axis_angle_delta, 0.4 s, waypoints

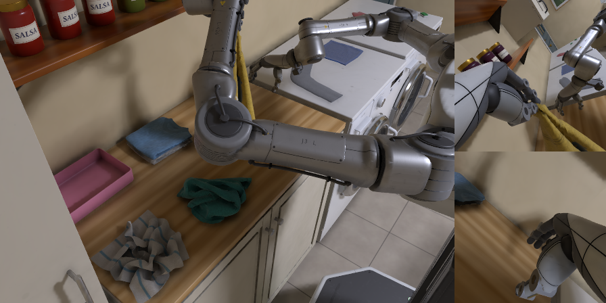R 689 -248 142, 27 3 -96, 96 8 28, 74, tips 11 6 134, 25 96 135, 7 96 135, -12 97 132. L 671 -7 452, 8 -36 -93, -22 90 -37, 0, tips 19 -52 131, 28 -63 137, 7 -62 136, -11 -54 131. Base. Camera 128 864 915, 41 -63 -67, -84 -54 0

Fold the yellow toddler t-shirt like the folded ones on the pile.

right position: -2.2 1.2 0.0; rotation: 0.16 -0.62 0.77 6.8; gripper: 7.2; thumb: 0.0 0.0 0.0; index: 0.0 -0.1 0.0; middle: 0.0 -0.1 0.0; ring: 0.0 -0.1 0.0
left position: 0.0 0.0 0.0; thumb: 0.3 -2.8 -1.7; index: -0.7 2.4 -1.1; middle: -0.1 1.3 -0.7; ring: 0.0 0.0 0.0
base: 0.0 0.0 0.0
